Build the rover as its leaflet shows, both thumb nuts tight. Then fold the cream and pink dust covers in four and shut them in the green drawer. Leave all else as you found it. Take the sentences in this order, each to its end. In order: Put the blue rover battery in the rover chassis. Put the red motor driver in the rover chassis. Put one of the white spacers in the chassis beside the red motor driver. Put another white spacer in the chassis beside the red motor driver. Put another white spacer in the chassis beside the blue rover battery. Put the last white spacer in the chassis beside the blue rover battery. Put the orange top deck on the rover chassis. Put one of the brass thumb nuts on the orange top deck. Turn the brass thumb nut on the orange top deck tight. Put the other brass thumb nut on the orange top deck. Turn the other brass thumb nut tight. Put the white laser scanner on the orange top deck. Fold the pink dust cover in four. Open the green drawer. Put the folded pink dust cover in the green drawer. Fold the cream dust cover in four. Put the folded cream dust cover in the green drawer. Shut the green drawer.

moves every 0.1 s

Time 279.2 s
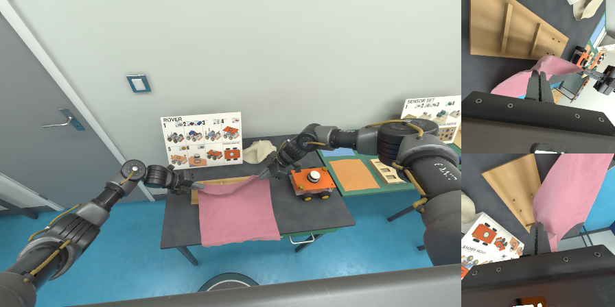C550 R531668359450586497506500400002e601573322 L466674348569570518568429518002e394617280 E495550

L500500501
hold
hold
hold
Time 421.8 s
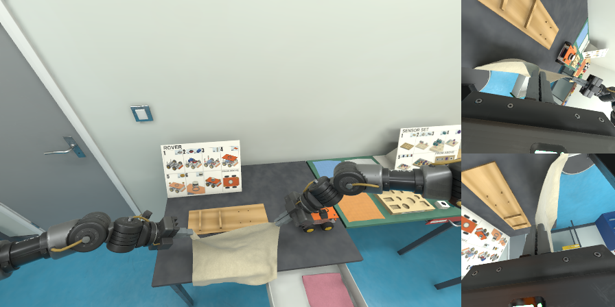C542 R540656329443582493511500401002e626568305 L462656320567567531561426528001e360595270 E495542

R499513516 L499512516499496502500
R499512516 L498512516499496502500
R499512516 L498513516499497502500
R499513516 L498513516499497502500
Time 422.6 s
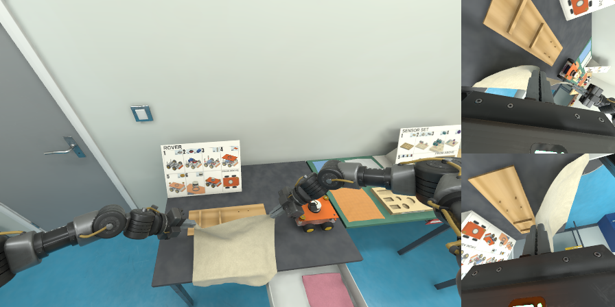C542 R539666343443582493511500401002e617574311 L460666334560572535562431537001e368599277 E495542

R498513516 L498513516499497502500
R499512516 L498513516499497502500
R499512517 L498512516499496502500
R499512516 L499512516499496502500
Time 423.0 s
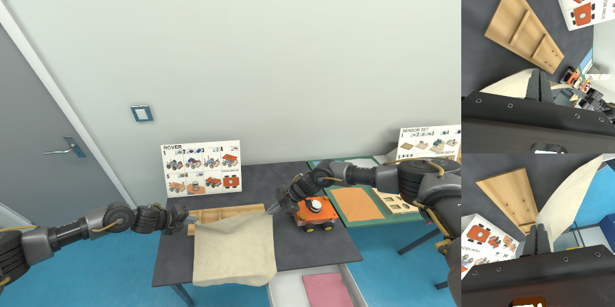C542 R538672349443582493511500401002e611577314 L460672340556574537562433541001e372601280 E495542

R499512516 L499512516499496503500
R499511514 L499511515499497502500
R499510512 L498509512499497502500
R499507509 L499506508
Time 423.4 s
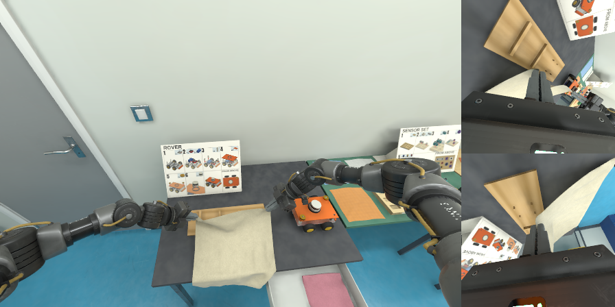C542 R538676355443582493511500401002e605580317 L459676346553576538562435545001e376603283 E495542

R500504505 L499504505
hold
R500500500 L500500501
hold
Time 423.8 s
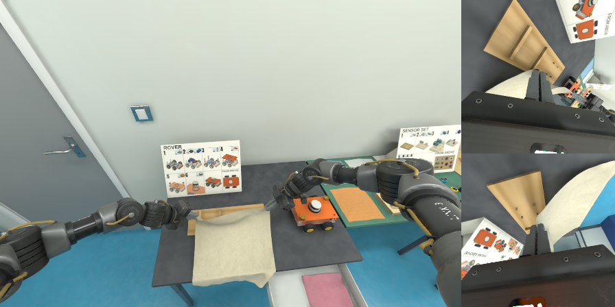C542 R538677357443582493511500401002e603581317 L459677348552576538562435545001e377603284 E495542

hold
hold
hold
hold
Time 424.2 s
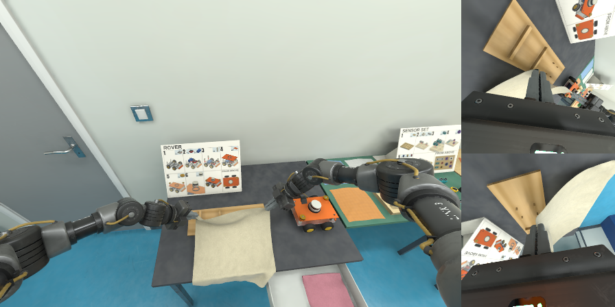C542 R538677357443582493511500401002e603581317 L459677348552576538562435545001e377603284 E495542

hold
hold
hold
hold
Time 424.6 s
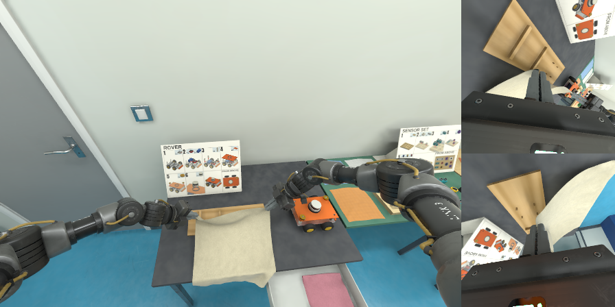C542 R538677357443582493511500401002e603581317 L459677348552576538562435545001e377603284 E495542

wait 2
R500500501 L500500501500499500500
R500500503 L500500502
R500501505 L500500504
R499501508500499500500 L499501506
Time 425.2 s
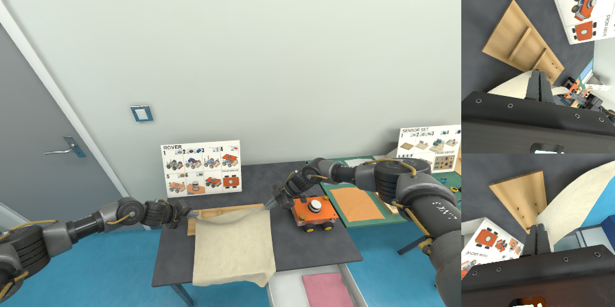C542 R538678358443582493511500401002e602581318 L459677349552576539561435546001e378603284 E495542

R498501510 L499501508500499500500
R498500512 L499501509
R499500512500499499500 L499501509500499500500
R499501512 L499501510
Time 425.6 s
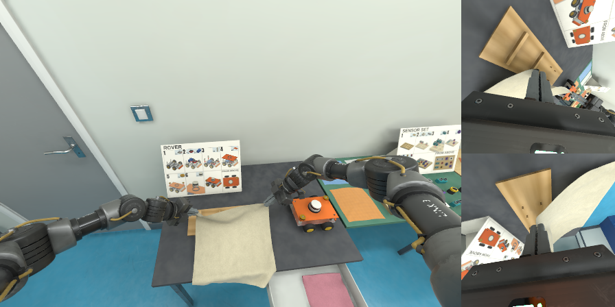C542 R537678363443582492513500401002e597581320 L459678353551576539561435546001e379603285 E495542

R498501513500499500500 L499501510500499500500
R498501512500499500500 L499501510e505496507
R499501510 L499500508500499500500
R499500508 L499500507
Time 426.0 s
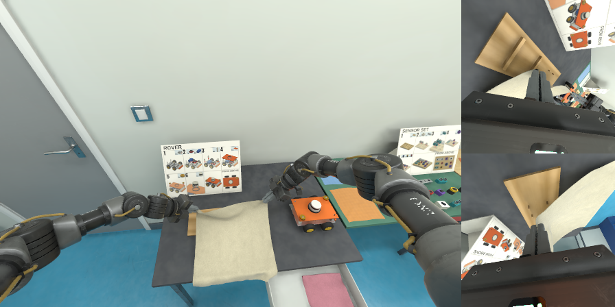C542 R537679368443582492514500401002e591582322 L458679357551576540560435547001e381602288 E495542

R499500506500499500500 L500500504500499501500
R499500504 L500500503
hold
hold
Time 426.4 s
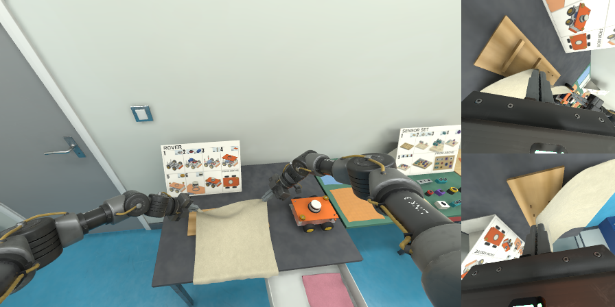C542 R536679369443582491515500401002e588583323 L458679358550577540560436547001e382602288 E495542

hold
hold
hold
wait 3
R500500501 L500500501
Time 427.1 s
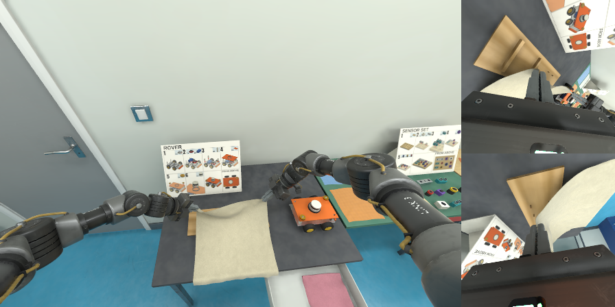C542 R536679369443582491515500401002e588583323 L458679358550577540560436547001e382602288 E495542

R500500503 L500500502
R500500506 L500499505
R499500508 L499499507
R499500510 L499500508
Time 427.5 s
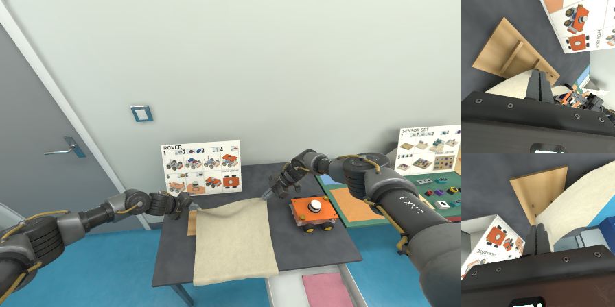C542 R536679371443582491515500401002e585583324 L458678359550577540560436547001e383602290 E495542

R499500509 L499500507
R500500507 L499500505
R500500504 L499500503
R500500502
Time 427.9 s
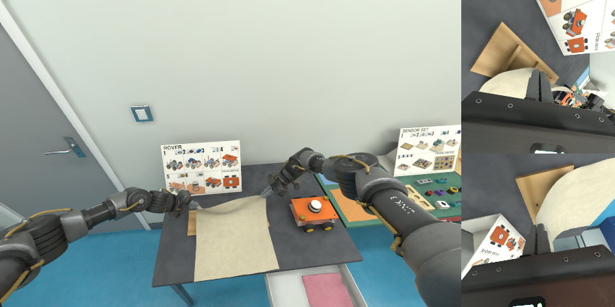C542 R536679374443582491515500401002e580584325 L458679362550577540560436547001e384602290 E495542

L501499501
hold
hold
hold
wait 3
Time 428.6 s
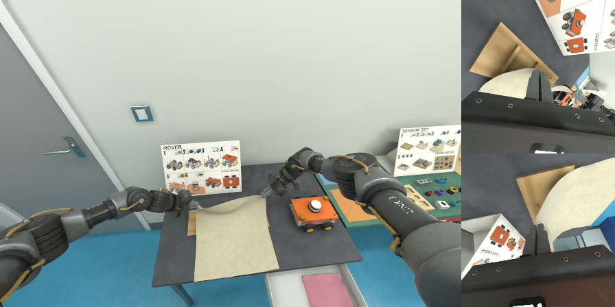C542 R536679375443582491515500401002e580584325 L458679362550577540560436547001e384602291 E495542

R501499498 L500500497
R501499495501500500500 L500499494499499500500
R501498490 L501498490
R502498485501501500500 L501497487500499500500
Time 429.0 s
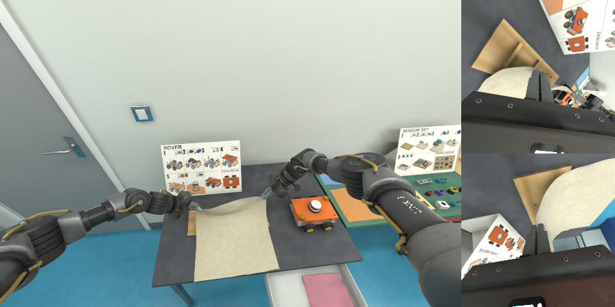C542 R536678372444582492515501401002e584583324 L458678359550577540560436548001e383602290 E495542

R502497481502501501500 L501497483500498500500
R502496478502500501500 L501497480
R502496477502500500500e531493490 L502497479500498499500
R502496477502500500500e529493490 L501497479e489501490
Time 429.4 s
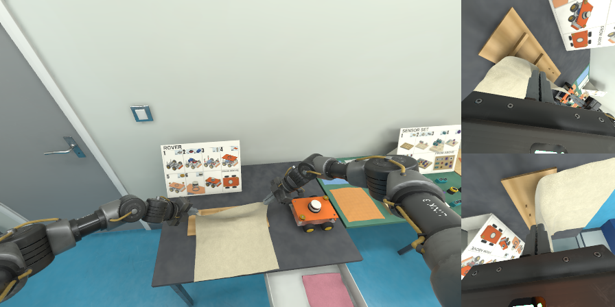C542 R537677364443582495514504401002e597581320 L458677353549577542558436550001e379603285 E495542

R502496477502500501500e527496489 L502497479500498500500e490500491
R502496477502501501500e525499487 L502496480500498500500
R502498477503501501500e523499487 L503498479500498500500
R502498478503500501500 L501499479500498500500
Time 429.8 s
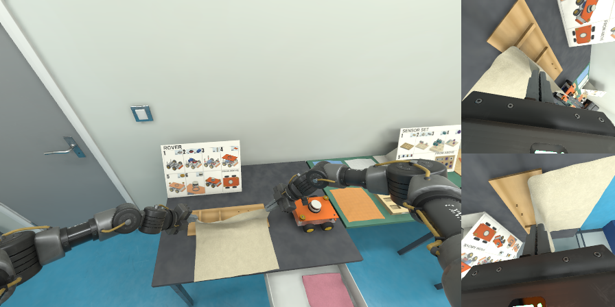C542 R538676354443582499513508401002e608580315 L459676343548577543557436551001e375604281 E495542

R502501477503500500500 L501501478500497500500
R501502478504500500500 L501503479500497500500
R501505478505500501500 L502505479500497500500
R502506478505500501500 L502506479500497500500
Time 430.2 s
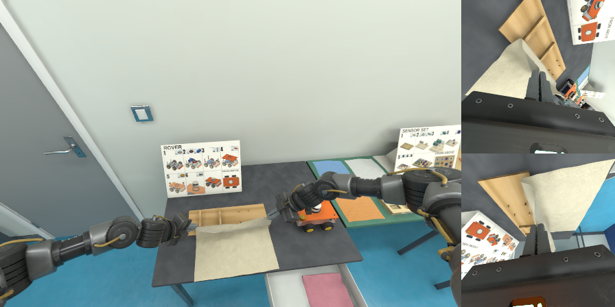C542 R539677345442581504513514402002e615581310 L460677334546577545555436554001e373606275 E495542

R502507477505500501500 L502507478500497500500
R503507478506500500500 L502507477500497500500
R502507478506500500500 L502507478500496500500
R502507478505500501500 L502507479500496500500e498508487
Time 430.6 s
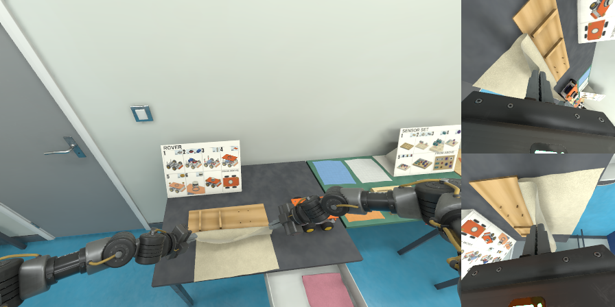C542 R539680335442581510513522403002e621584304 L461680325543577547552436556001e372610269 E495542

R502508479505500501500 L501508479500496500500e498507487
R502508480505500501500 L502509480500497500500
R502509483505500500500 L502509483500497500500
R502510484505500500500 L502510484500497500500
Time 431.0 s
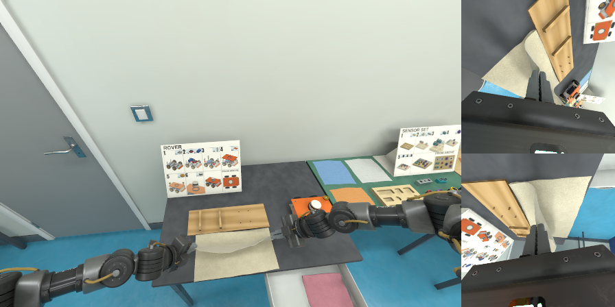C542 R540684328442580516513528405002e625587298 L461683317541577549549436559001e371613264 E495542

R502511486505500501500 L501511485500496500500
R502511487505500501500 L501512487500496500500
R503512488505500500500e502508492 L501512488500497500500
R503512488505500500500 L501512488500497500500
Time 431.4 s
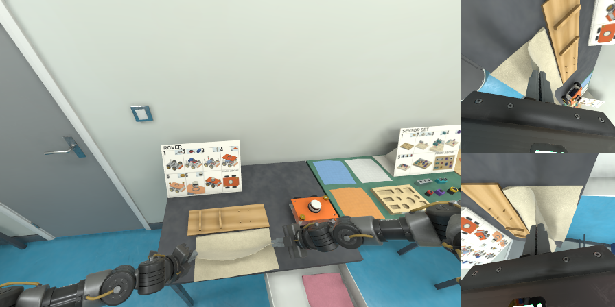C542 R541689322441578521513535407002e626591294 L462688312539577551547436561001e373618258 E495542

R502512488504500501500 L501512488500497500500
R502512488504500501500 L501512488500497500500
R503512488505500500500 L501512488500497500500
R503512488505500500500 L501512489501497500500
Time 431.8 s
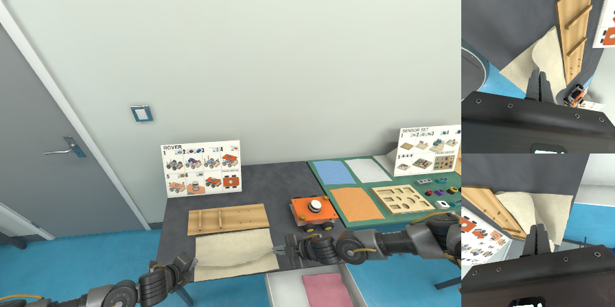C542 R542694317441576526513541410002e627595290 L462694307537577552544436563001e375621253 E495542

R502512490505501500500 L501512490501497500500
R501512491504500501500 L501512491500497500500
R501511492504500501500 L500511493500497500500e505505496
R501511494504500500500 L500511494
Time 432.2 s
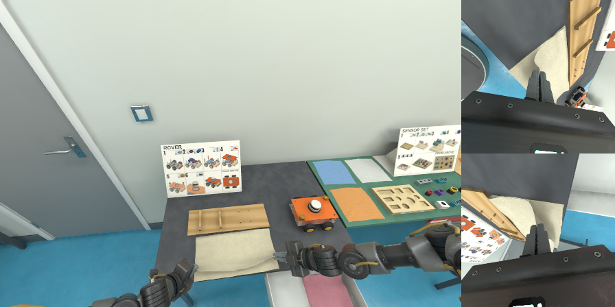C542 R543698314440574530512546412002e627600286 L463698304535576554542436564001e377624249 E495542

R501512495503500500500 L501511495500498500500
R500512495503500500500 L501512494
R500511495504500500500 L500511495500498500500
R500511494504500500500 L500511495
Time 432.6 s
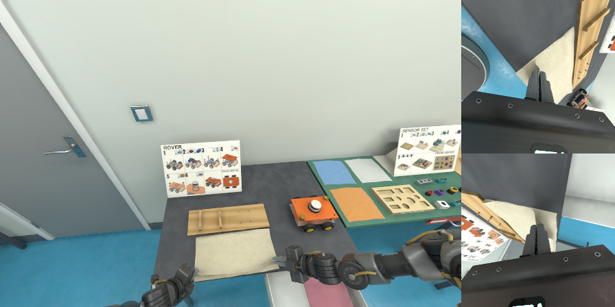C542 R543703312440572534512550414002e625604283 L463703301533577555540436565001e380626247 E495542

R500510496503500500500 L501510495500498500500
R500508497502501500500 L500509496
R500506498502500500500 L500506497
R500504498 L500504499
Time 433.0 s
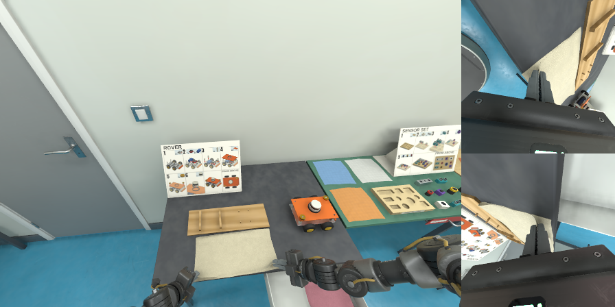C542 R543706310440571536512553416002e624607281 L463706300532577556539436566001e382628246 E495542

R500502499
hold
hold
R500499499 L500499499
R500499498 L500499497
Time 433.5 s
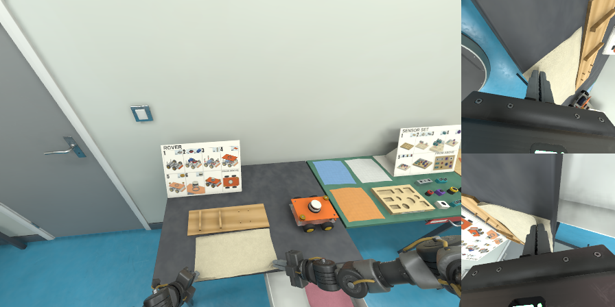C542 R543707310440571536512553416002e623607281 L463706300533577556539436566001e382628245 E495542

R500499497 L500499497
R500499497500500500514 L500499498500500500514
L500499499
hold
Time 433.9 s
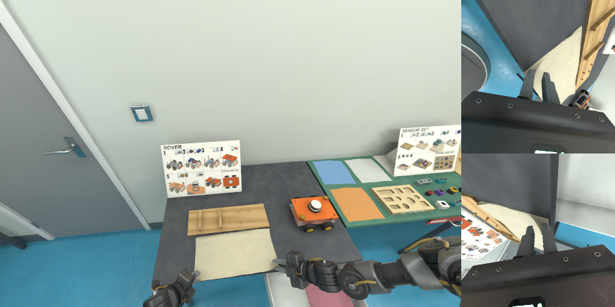C542 R543706309440571536512553416016e624607280 L463706299533577556539436566015e382628245 E495542

hold
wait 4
R502498499 L499498498
R503496498500500500503 L498495497500500500503
R506492497 L496492494
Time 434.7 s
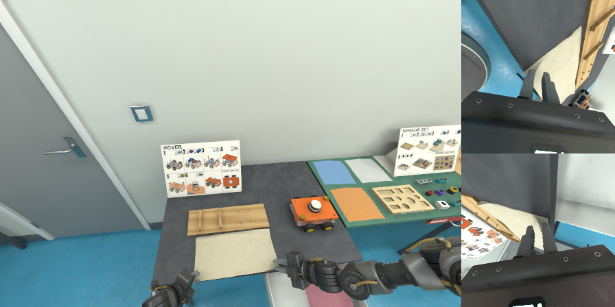C542 R544706309440571536512553416017e625607280 L463705298532577555539436566015e381628244 E495542

R508489495500500500510 L495489492500500499511
R510486495e512487499 L495485492
R509483496500500501509e512486499 L495482493500500500509
R507478499e513483499 L497478496
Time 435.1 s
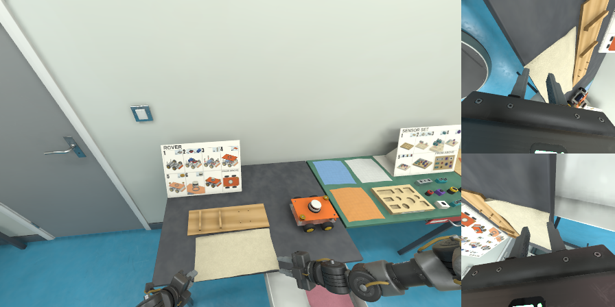C542 R547700307440571536512553416036e629602279 L461699296533576555539435566035e377626242 E495542

R505475500500500500505 L497474498500500500504
R504473502 L497473501e490491503
R504474502 L497474501e490492504
R503480502 L498480501e493494503
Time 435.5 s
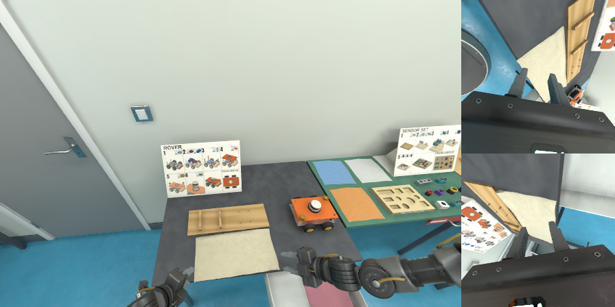C542 R549689308440571536512553416041e635594279 L459689295533576555539436566039e372622243 E495542

R501487501 L499486500e496497501
R500493501 Le499498501
L500498500
hold
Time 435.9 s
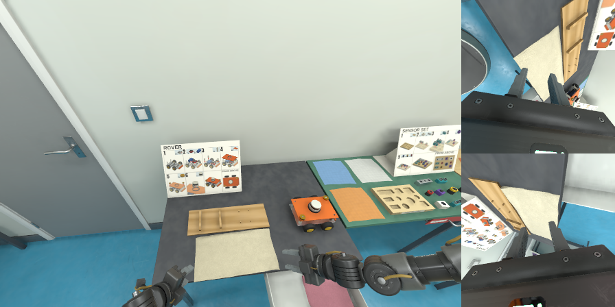C542 R550686308440571536512553416041e636592278 L459685295533576555539436566039e371621243 E495542

hold
hold
R499500501500499499500 L502500500500501501500
R497500503500497498500 L503500501499502502503
R494500507501494496500 L506500502498503503500
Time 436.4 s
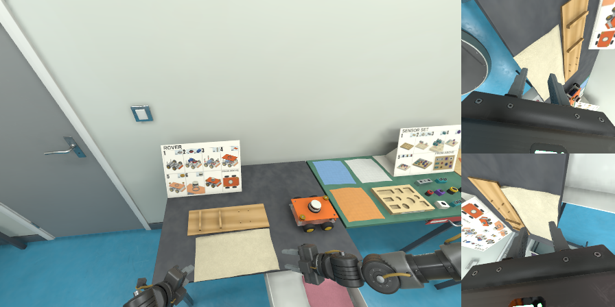C542 R549686308440572535514553416041e636592279 L460685295533577555541436565039e372621244 E495542

R492501510501491494503 L508501502498505504504
R489501513501488493500 L511501503498507505500
R487501514501486492504 L512502503497508507500
R486501515501486491500 L513501503497509507500
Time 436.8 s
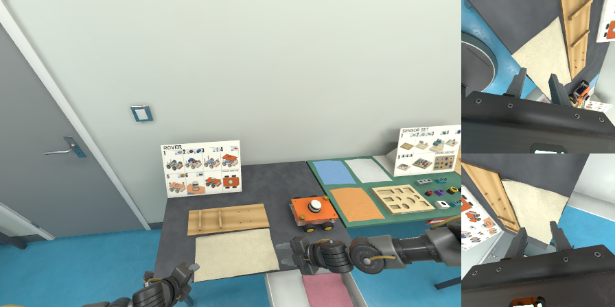C542 R545686313442577527532552421045e632590287 L464685296532581549551442563043e374622250 E495542

R487501515501486490500 L513501502497509507500
R487501515501486490500 L513501502497508507500
R487500515501485490500 L513502502497508507503
R487501515501486491503 L513502503497509507500
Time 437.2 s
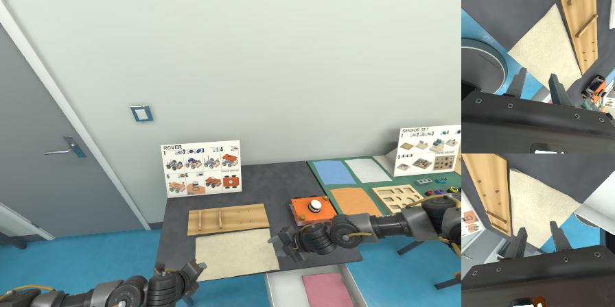C542 R539687319449584517555547431045e624588299 L470686297529586543564450558043e379622259 E495542

R487501516501486491500e472491531 L513502503497509507504
R487501515501486490500 L513501503497509507500
R487500515502485490500 L513502502496509507500e531515507
R486501515502485490500 L513502502496509507500e536519501
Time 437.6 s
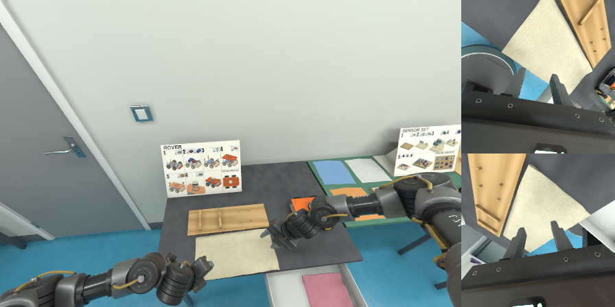C542 R534687326458590509573540445048e612585310 L475686299525590536576459551047e389626265 E495542

R486501515501486491500 L513502501496508508500e539521499
R486500515501486491503 L514502502497508508503e542517501
R487500515501486490500 L514503502497509508500e541512506
R484503513501486490500 L515504503497509508500e540506514
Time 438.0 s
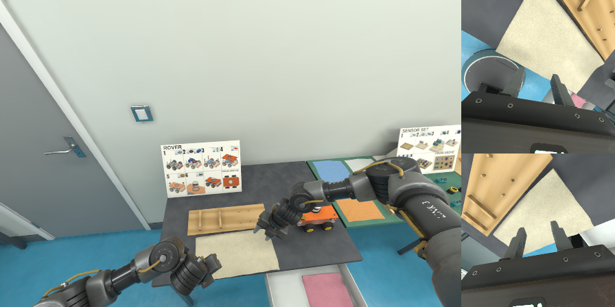C542 R528688332469595503588530462049e597582320 L481687300520594529585469543050e405632266 E495542

R480505512501486490500 L518505503496509508500e539500522
R475507509501485491500 L521508504496510508500e536490535
R472508508502485491500 L522510504496511509500e534483540
R469510505502486491500 L523511506497511509500e537483535
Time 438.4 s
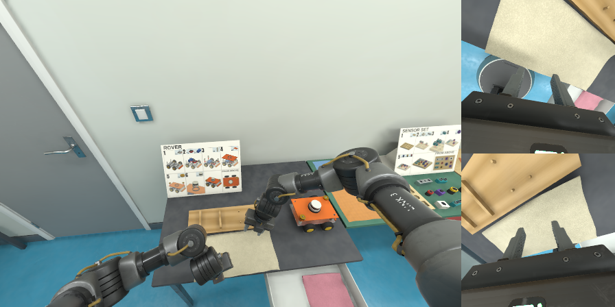C542 R519690336481598500597519482051e578581326 L489690301512597522593481531050e420629278 E495542

R467511505502486490500 L525511505496510509500e541486524
R468512503501486490500 L525511504496510509500
R469511503502487491500e445511494 L523511504497510508500
R474512502502489493500e457515490 L519512504497509506500
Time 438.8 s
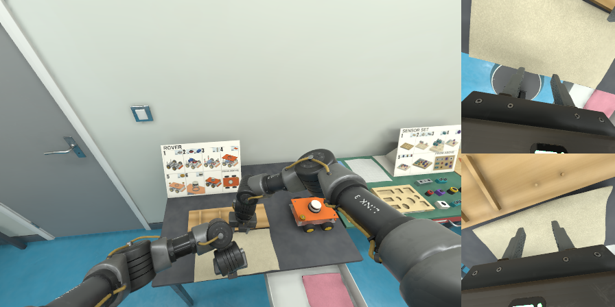C542 R506695338494600499600506502051e553584326 L499695304503599516598494518050e436624286 E495542

R481513502501492495500 L515513503498506505500
R488513502500495497500 L510512502499504503500
R494511501501497498500 L506511500e507502496
R498508500 L502508500500501500500e501503496
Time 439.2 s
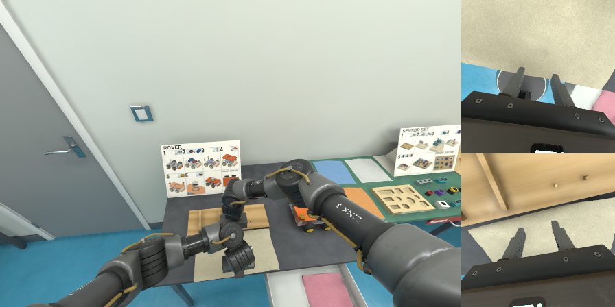C542 R500700339500600500599500511051e542589322 L503700305499599514599500511050e443623286 E495542

R500506500 L500506500e500502497
R500503500 L500503500500500500500
hold
hold
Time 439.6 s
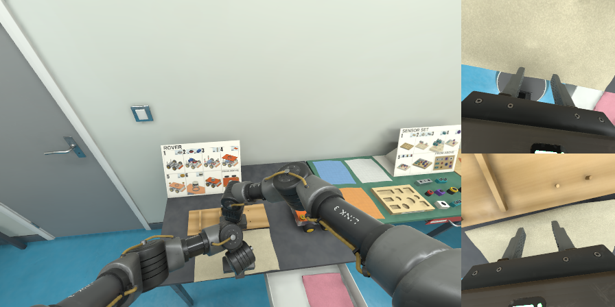C542 R500702339500600500599500511051e541590322 L504702305498599514599500511050e443624285 E495542

hold
hold
R500501500 L500501500
R500502500 L500502500
R500504500 L500504500
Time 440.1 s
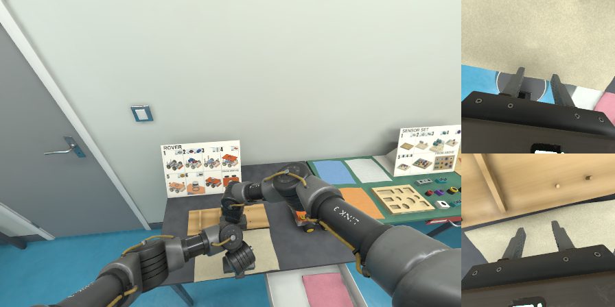C542 R500703339500600500599500511051e541591321 L504703305499599514599500511050e443624285 E495542

R500506500e500508496 L500506500
R500508500e500511495 L500507501
R501509500e499511494 L500509501
R501510500e497509494 L501509501
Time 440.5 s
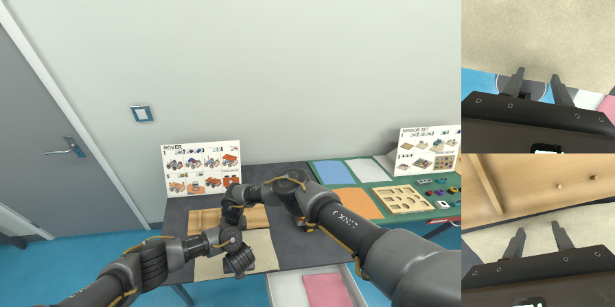C542 R500706339500600500599500511051e541594320 L504706305498599514599500511050e443624285 E495542

R501510500 L501509500
R501509501 L501508500
R500507500 L500507500
R500505500 L500505500
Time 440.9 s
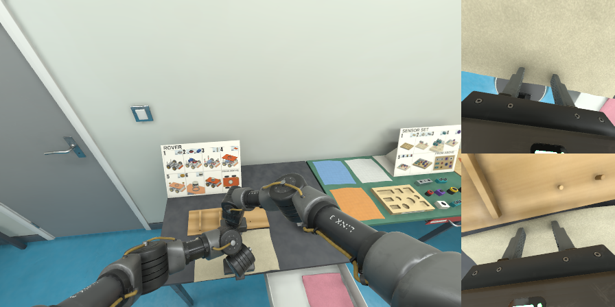C542 R500710339500600500599500511051e539597317 L504709305498599514599500511050e444624285 E495542

R500503500 L500503500
L500501500500500500497
R500501500 L500501500500500500496
L500501500500500500509
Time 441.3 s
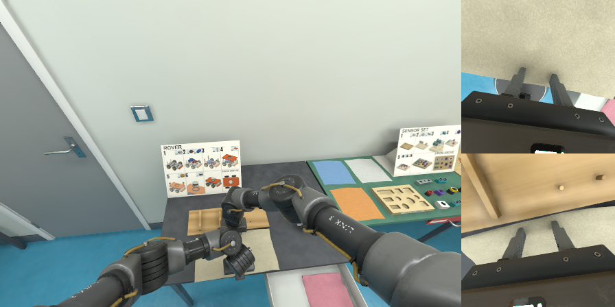C542 R500710339500600500599500511051e539598317 L504710305498599514599500511046e444624285 E495542

hold
hold
hold
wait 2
R500501500500500500493 L500501500500500500494
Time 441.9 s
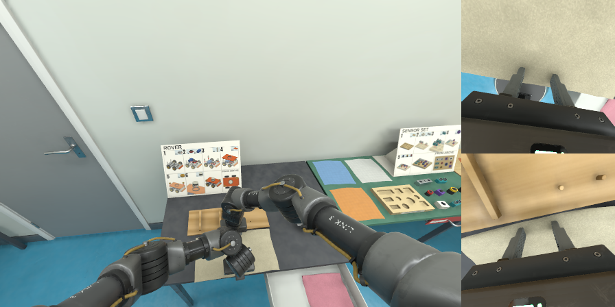C542 R500710339500600500599500511051e539598317 L504710305498599514599500511049e444624285 E495542

hold
hold
hold
R500501500500500500494 L500501500500500500494
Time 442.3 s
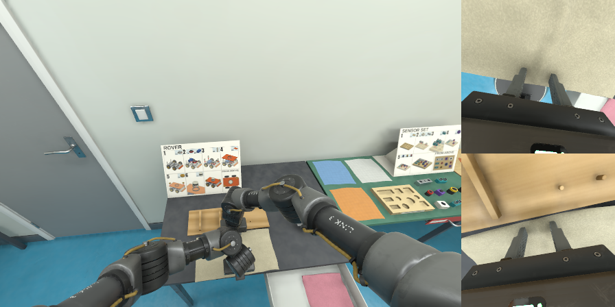C542 R500710339500600500599500511038e539598317 L504710305499599514599500511038e444624285 E495542

hold
hold
hold
R500501500500500500494 L499501500500500500494
hold
